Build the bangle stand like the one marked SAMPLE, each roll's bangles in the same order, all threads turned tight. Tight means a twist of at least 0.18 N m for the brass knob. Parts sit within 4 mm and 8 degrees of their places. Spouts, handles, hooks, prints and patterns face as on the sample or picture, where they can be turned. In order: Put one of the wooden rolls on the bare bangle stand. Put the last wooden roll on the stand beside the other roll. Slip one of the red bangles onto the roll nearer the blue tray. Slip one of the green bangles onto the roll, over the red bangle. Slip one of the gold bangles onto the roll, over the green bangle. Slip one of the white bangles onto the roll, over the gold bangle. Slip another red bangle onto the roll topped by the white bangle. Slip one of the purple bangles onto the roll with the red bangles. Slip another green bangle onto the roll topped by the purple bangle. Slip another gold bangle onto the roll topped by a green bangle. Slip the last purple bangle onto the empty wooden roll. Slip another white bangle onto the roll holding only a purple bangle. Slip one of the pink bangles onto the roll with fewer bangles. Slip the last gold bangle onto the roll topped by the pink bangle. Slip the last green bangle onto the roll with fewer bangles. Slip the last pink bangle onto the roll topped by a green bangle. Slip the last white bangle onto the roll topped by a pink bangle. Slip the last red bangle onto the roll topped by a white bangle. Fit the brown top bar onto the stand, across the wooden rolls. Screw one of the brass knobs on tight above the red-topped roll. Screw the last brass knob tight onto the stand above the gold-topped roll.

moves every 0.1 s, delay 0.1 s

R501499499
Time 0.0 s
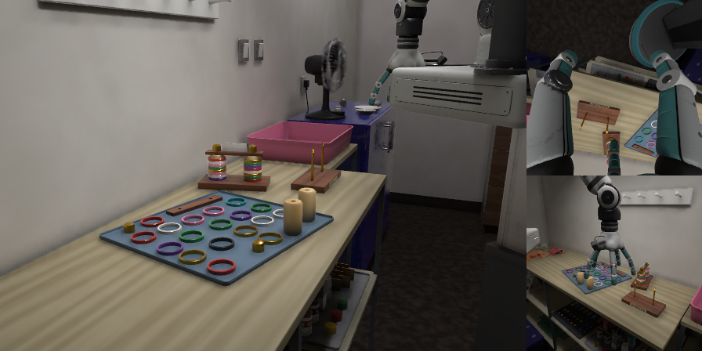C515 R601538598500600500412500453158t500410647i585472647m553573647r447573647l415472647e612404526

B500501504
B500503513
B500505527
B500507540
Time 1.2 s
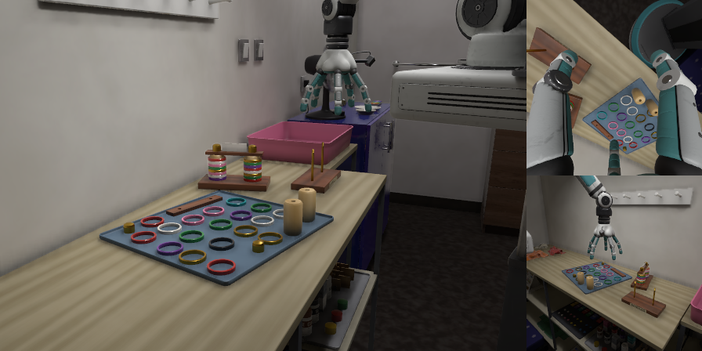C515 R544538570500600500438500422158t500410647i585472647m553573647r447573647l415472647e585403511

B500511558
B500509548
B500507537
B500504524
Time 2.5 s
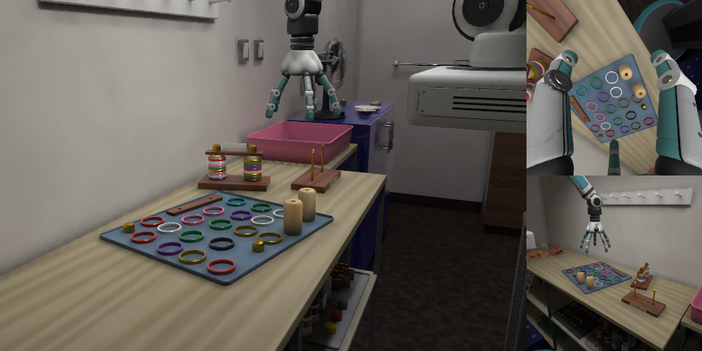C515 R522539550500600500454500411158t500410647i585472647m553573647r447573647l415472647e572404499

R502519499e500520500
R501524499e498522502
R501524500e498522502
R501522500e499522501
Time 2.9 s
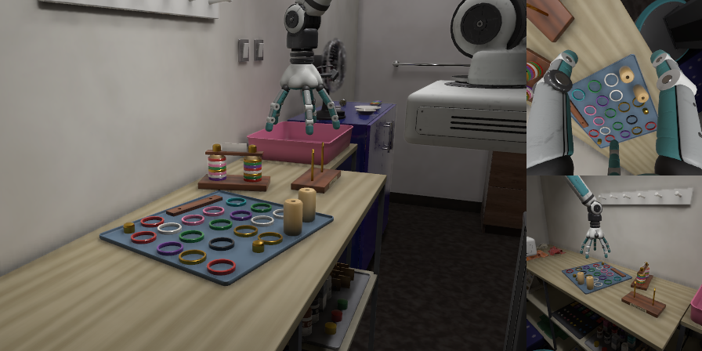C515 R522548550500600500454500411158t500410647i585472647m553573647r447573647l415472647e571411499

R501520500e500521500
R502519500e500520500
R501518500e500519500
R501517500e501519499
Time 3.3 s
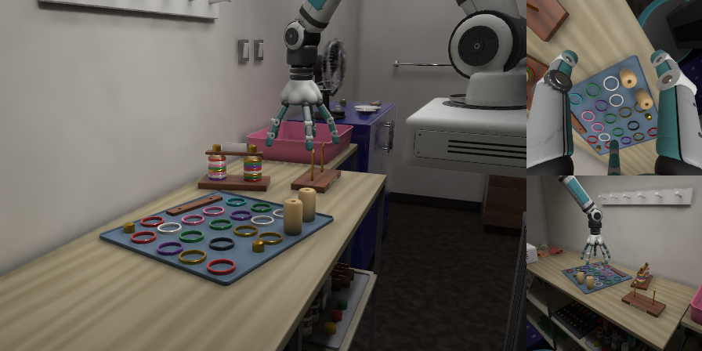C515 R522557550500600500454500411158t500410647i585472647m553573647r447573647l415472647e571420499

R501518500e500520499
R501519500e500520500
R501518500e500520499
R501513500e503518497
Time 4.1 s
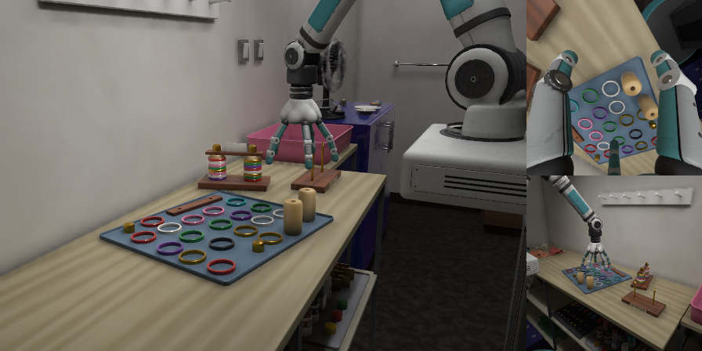C515 R522568550500600500454500411158t500410647i585472647m553573647r447573647l415472647e572433498

hold
R501491497t500501500i499500500m499499500r501499500l501500500
R500482493t500505500i495502500m497496500r503496500l505502500
R498484483t500508500i492503500m495494500r505494500l508503500
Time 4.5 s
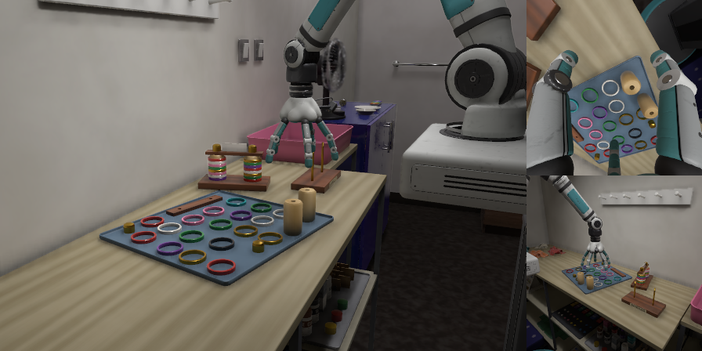C515 R522566550500600500454500411158t500411647i585472647m552572647r448572647l415472647e573433498

R497492474t500510500i491503500m495492500r505492500l509503500
R496498470t500510500i491503500m494492500r506492500l509503500
R495501470t500507500i491503500m494492500r506492500l509503500
R496504469t500506500i490503500m494492500r506492500l510503500
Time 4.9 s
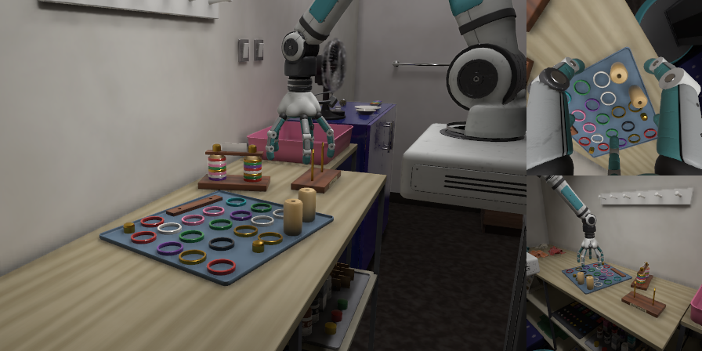C515 R520563539500600500454500411137t500424647i573476647m545562647r455562647l427476647e576430491

R496507470t500505500i490503500m494491500r506491500l510503500
R496511472t500506500i490503500m494491500r506491500l510503500
R497515474t500507500i490503500m494491500r506491500l510503500
R498520478t500508500i490503500m494491500r507491500l510503500
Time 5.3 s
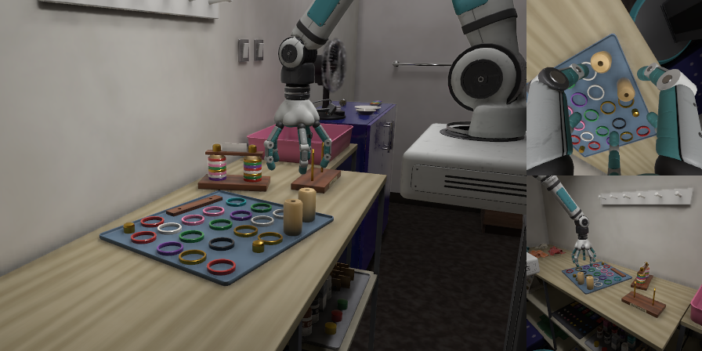C515 R517567526500600500454501411115t500431647i561480647m537551647r463551647l439480647e575429487

R498523483t500508500i489504500m493491500r507491500l511504500
R500524489t500508500i489504500m493491500r507491500l511504500
R501522495t500508500i489504500m493491500r507491500l511504500
R501516498t500508500i489503500m493491500r507491500l511503500
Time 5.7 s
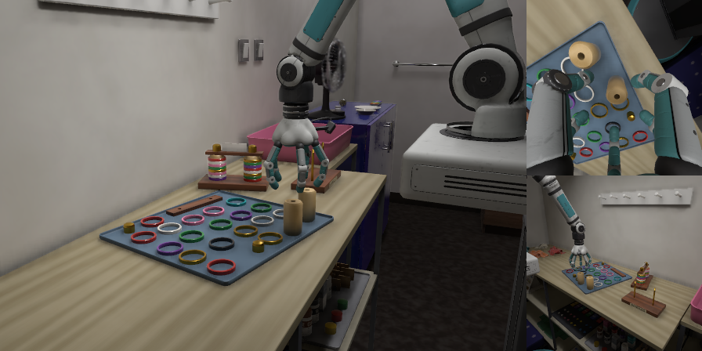C515 R517577519501600500454500411090t500441647i548485647m530541647r471541647l452485647e569431488

R501510500t500509500i489503500m493491500r507491500l511503500
R501504500t500510500i494502500m497495500r503495500l506502500
Rt500511500i495502500m497496500r502496500l505502500
R501499500t500511500
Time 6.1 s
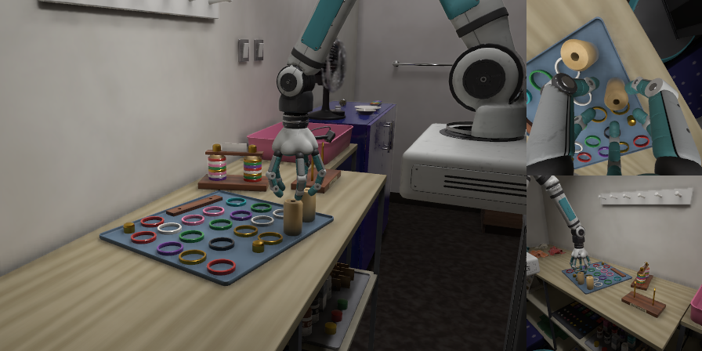C515 R516581519500600500454500411067t500453647i537488647m523532647r477532647l463488647e565433490

Rt500505499i492503498m495493498r505493498l508503498
Rt500512496i482506493m489485493r512485493l518506493
Rt500502500i501499500m501501500r500501500l499499500
R502499500t500500501r496506502
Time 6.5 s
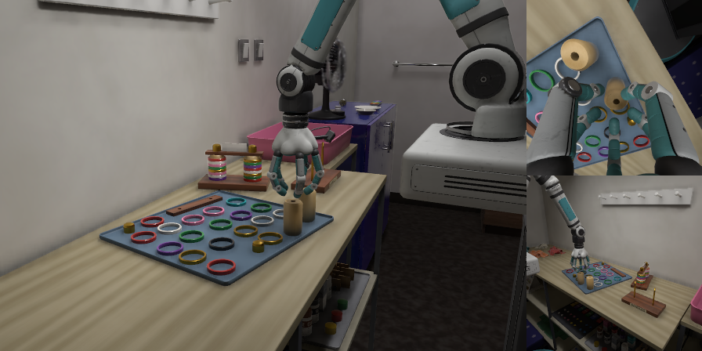C515 R516581519500600500454500411042t500466645i525492643m516522643r485522643l475492643e565434490

Ri510497503l490497503
R502499501
hold
hold
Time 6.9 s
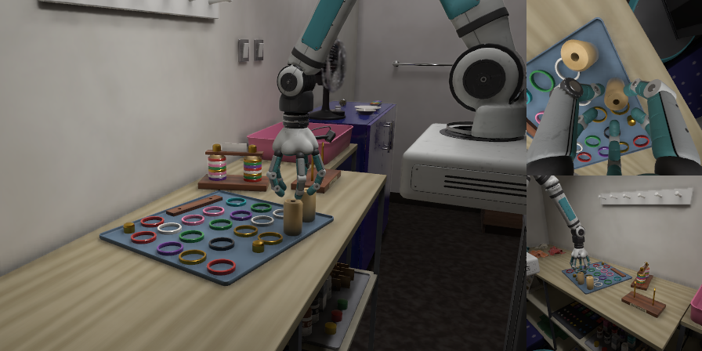C515 R517581519500600500454500411057t500463647i535489646m522530647r479530647l465489646e565433490

hold
R501504497
R501510495
R501516497
R501520499
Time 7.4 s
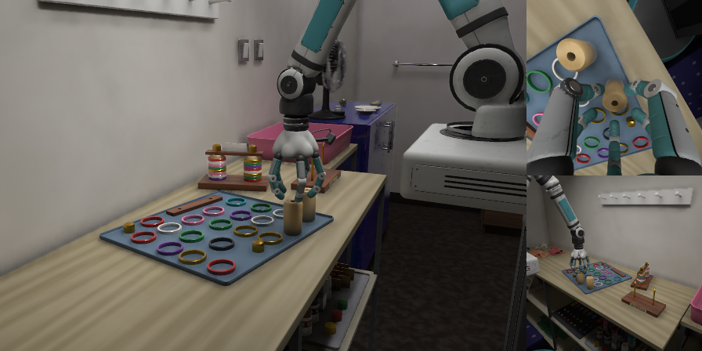C515 R517582519500600500454500411057t500463647i535489646m522530647r479530647l465489646e564434491

R501518500
R501511500
R501504501
R502501500
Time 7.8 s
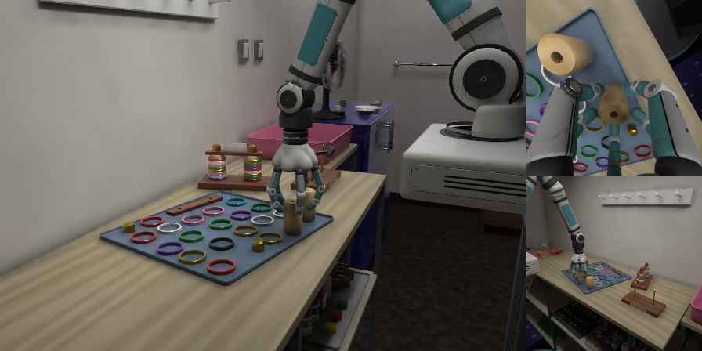C515 R516590518500600500454500411057t500463647i535489647m522530647r479530647l465489646e558438494

hold
hold
Rt500502500i499500500m499499500r501498500l501500500
Rt500505500i495501500m497496500r503496500l505501500
Rt500508500i492502500m495493500r505493500l508502500
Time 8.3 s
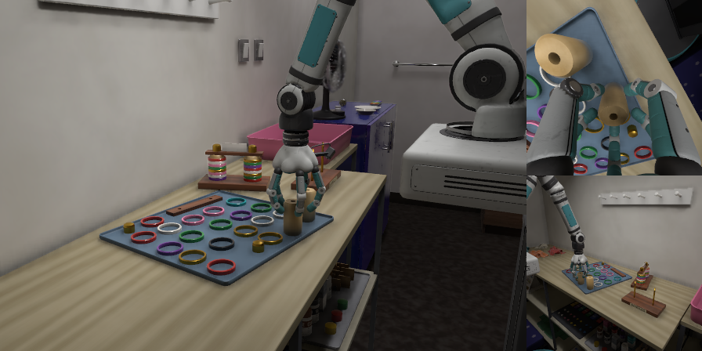C515 R517591518500600500454500411057t500464647i535489646m522530647r479530647l465489646e558438494

Rt500505500i495502500m497496500r503496500l505502500
Rt500505500i495502500m497496500r503495500l505502500
Rt500501499i499501499m499499499r501498499l501501499
Rt500508496i489504495m492490495r508489494l512504495
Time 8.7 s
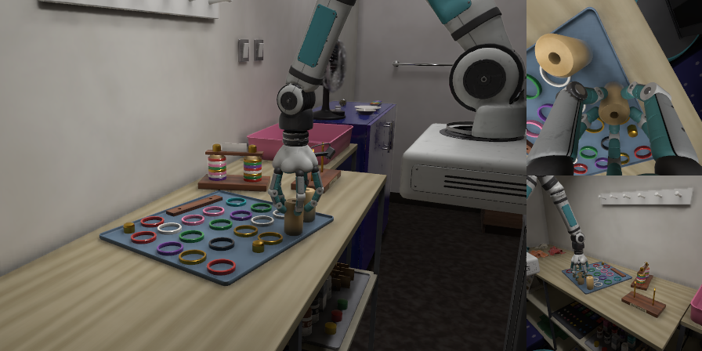C515 R516591518500600500454500411044t500471647i528491647m518525647r482525647l471491647e558438494

Rt500516492i479507488m486481488r514481487l522507488
R501497501t500521489i472509484m483476483r518476483l528509484
R501487501t500520490i473509485m483477484r517477484l526509485
R501474501i474509485m484477485
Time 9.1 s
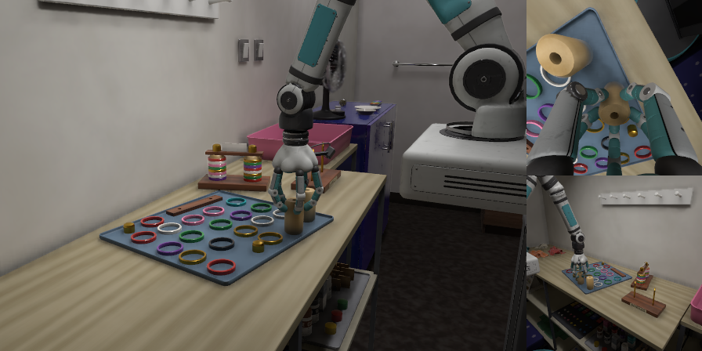C515 R516590518500600500454500411039t500473645i526491645m516523645r484523645l474491645e558438494

R503460507
R505451515l526508485
R507452526
R509459535
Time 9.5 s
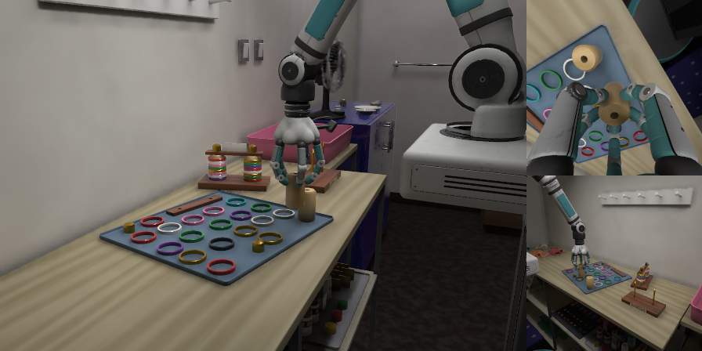C515 R518572522500600500454500411039t500473645i526491645m516523645r484523645l474491645e570431488

R510467543
R511473548
R512479551
R513483552
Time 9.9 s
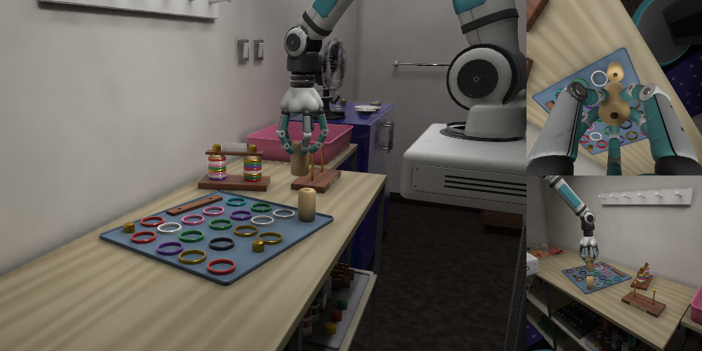C515 R522559541500600500454500411039t500473645i526491645m516523645r484523645l474491645e578429489

R513486553
R513488553
R513491553
R514493554
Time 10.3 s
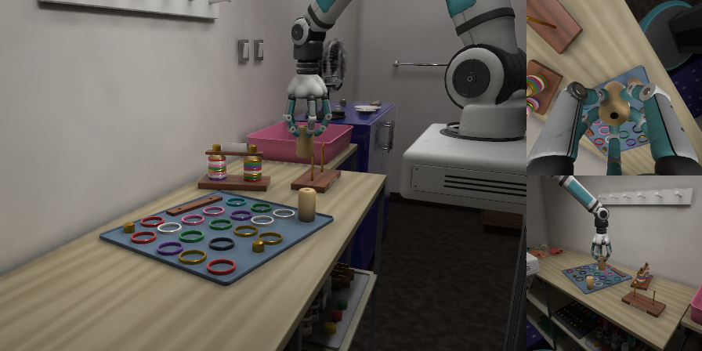C515 R527553564500600499454499411039t500473645i526491645m516523645r484523645l474491645e578431497

R514495554
R513496554
R513496554
R514497553
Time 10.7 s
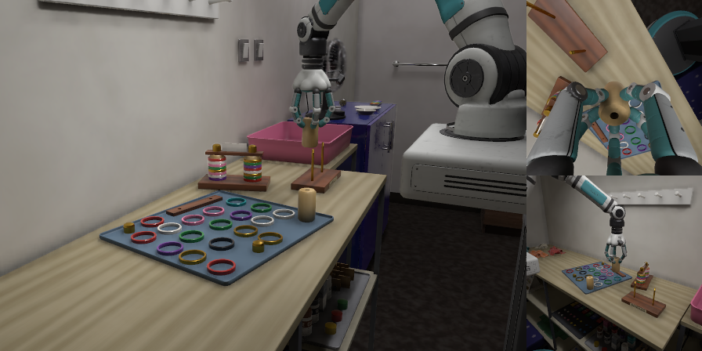C515 R533551588500600499454499411039t500473645i526491645m516523645r484522645l474491645e576437510

R513501552
R512504549
R509510538
R507514524i475510485m485476484r516478485
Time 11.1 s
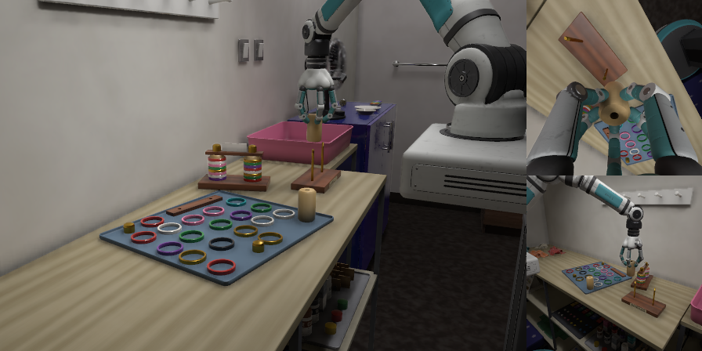C515 R539553610500600499454499411039t500473645i526491645m516523645r484522645l474491645e576447524

R503513510
R501509502
hold
hold
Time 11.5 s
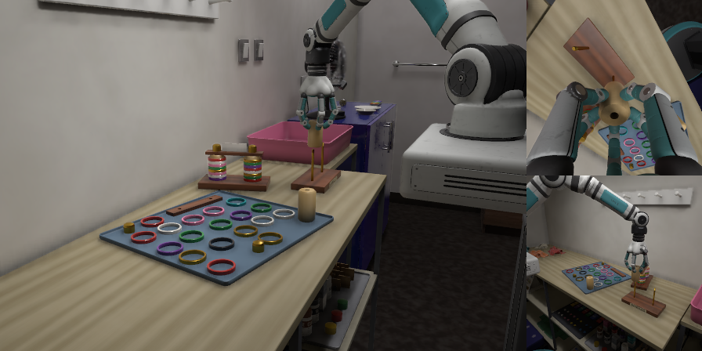C515 R540558615500600500454500411039t500473645i526491645m516523645r484523645l474491645e575452530

R500499499
hold
hold
hold
hold
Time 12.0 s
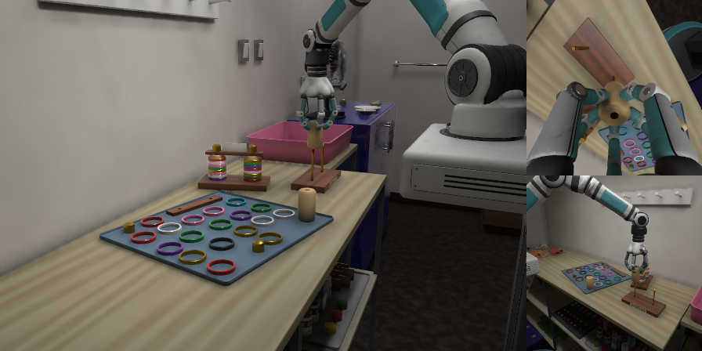C515 R540558615500600500454500411039t500473645i526491645m516523645r484523645l474491645e575452530

hold
hold
R501499498
R500498497
hold
hold
R501499499
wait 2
R499500499
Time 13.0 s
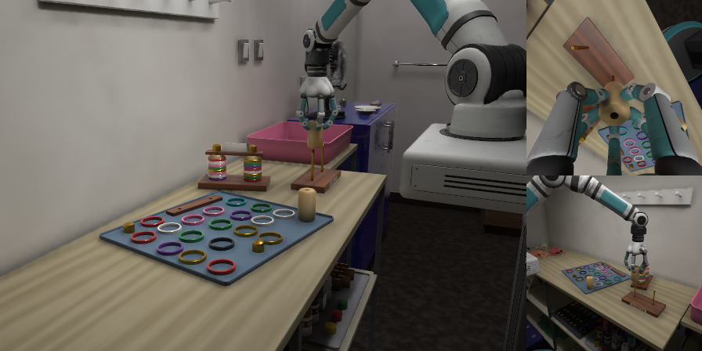C515 R540558615500600500454500411039t500473645i526491645m516523645r484523645l474491645e575452529

R498502500
R498504500
R500504499
R500504499
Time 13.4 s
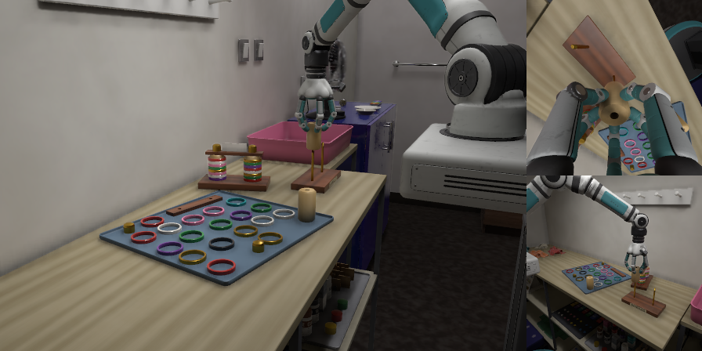C515 R539560615500600500454500411039t500473645i526491645m516523645r484523645l474491645e574453530

R501504499
hold
Rm486475484r517478485
hold
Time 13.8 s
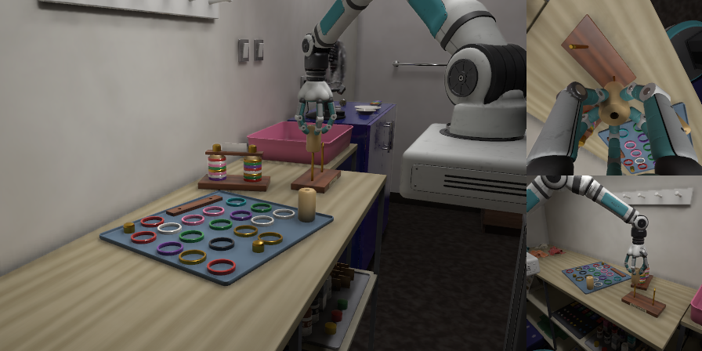C515 R539562615500600500454500411039t500473645i526491645m516523645r484523645l474491645e574454531

hold
R500508498
R500518498
R501527499
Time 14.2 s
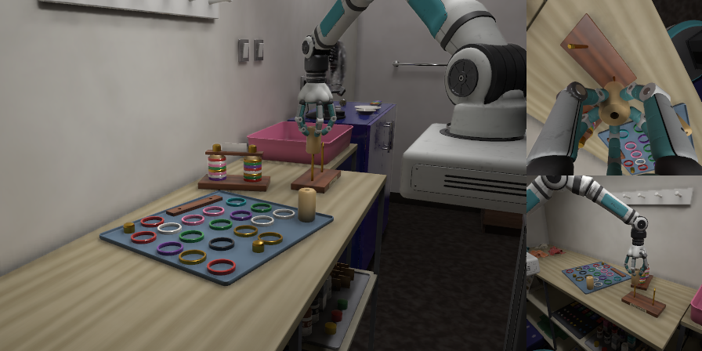C515 R539564615500600500454500411039t500473645i526491645m517522645r484523645l474492645e574454531

R501530499
R501532499
R501530499
R502524499
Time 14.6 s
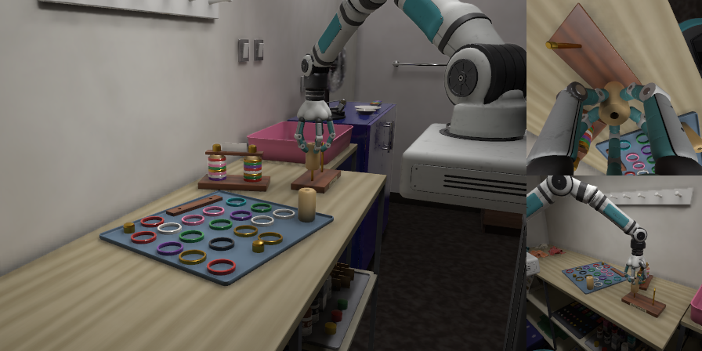C515 R538578615500600500454500411039t500473645i526491645m517522645r484523645l474492645e572460535

R502517498
R502511499
R502507499
R502503499
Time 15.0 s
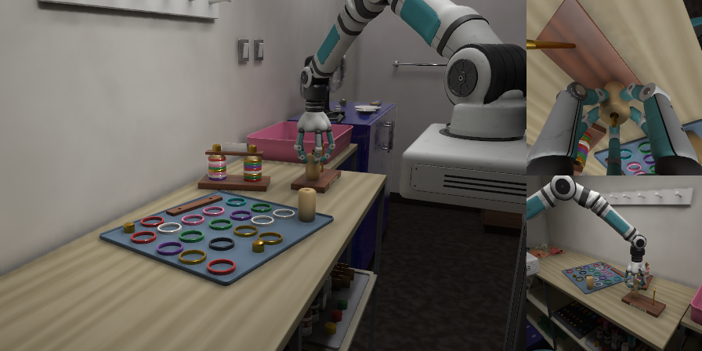C515 R538585615500600500454500411039t500473645i526491645m517522645r484523645l474492645e571464538

hold
hold
R502500499t500515493i481509490m488481489r512483490l520505490
R502501499t500505498i493503497m496493497r504494497l507502497
R502499499t500499500i500499500m501500500r501500500l500501500
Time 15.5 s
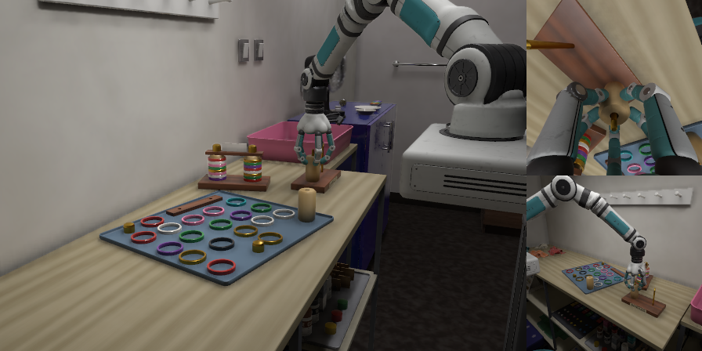C515 R538586615500600500454500411040t500473645i526491645m517523646r484523646l474491645e571464538

R502497499i500499500m501500500r500501500l499500500
R501488499t500499500i501500500m501500500
R501476497i501500500
R499466488t500497500i503499500m501502500r499501499l499499499
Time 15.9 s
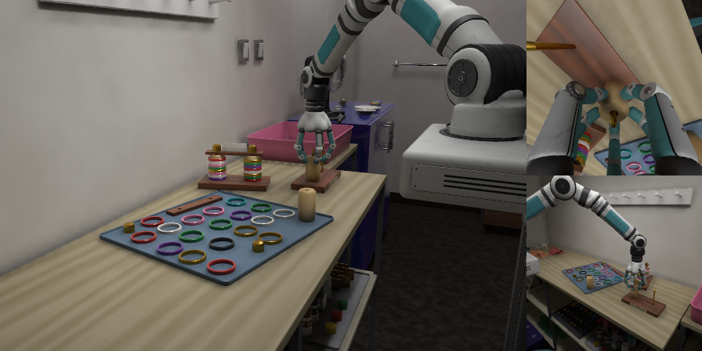C515 R539583615500600500454500411044t500471646i528491646m518524646r482525646l471491646e571463538

R497464476t500494500i506498500m503505500r497504500l495498500
R494472463t500494500
R493484453i505499501r497504501l495498501
R493493448t500498501m501502501
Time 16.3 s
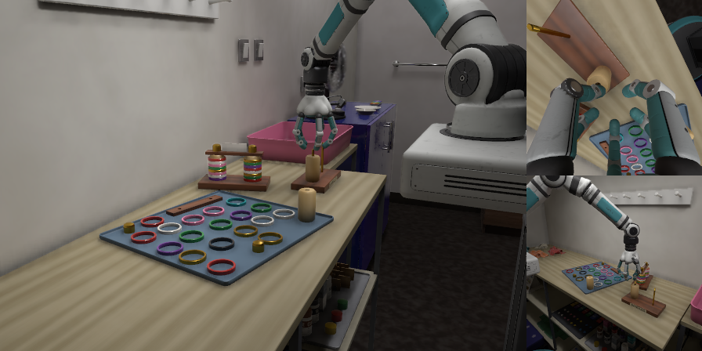C515 R537571603500600500454500411054t500465646i533489646m521528646r480528646l467490646e573452528

R493497448
R493499448
R493499448
R493500448
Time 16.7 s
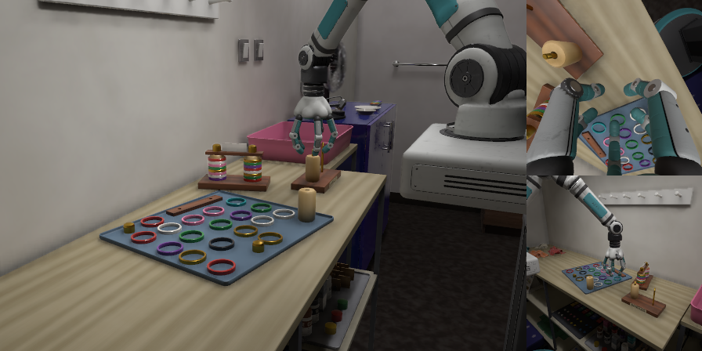C515 R533570581500600501454501411057t500463647i535489646m521530647r479530647l465489646e573442515

R493502448
R493503448
R494505449
R494508451
